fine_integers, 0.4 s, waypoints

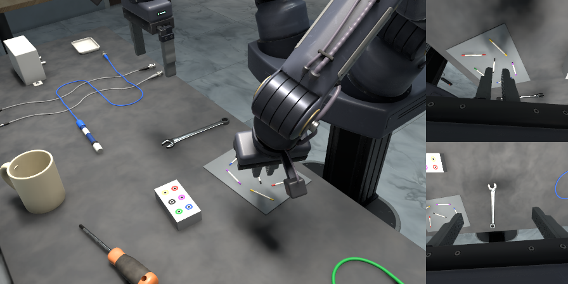R 512 -57 1004, 0 0 -100, 0 -100 0, 110. L 460 208 869, -21 -40 -89, 89 -45 0, 14. Camera 826 602 1358, -43 -65 -62, -81 59 -5
51206,-5664,100439,31406,0,-32,11000,46017,20778,86904,24240,14897,-5757,1403

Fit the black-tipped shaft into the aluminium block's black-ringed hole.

51208,-5658,100430,31412,1,-17,11000,43892,17754,82245,23416,14204,-7200,1403
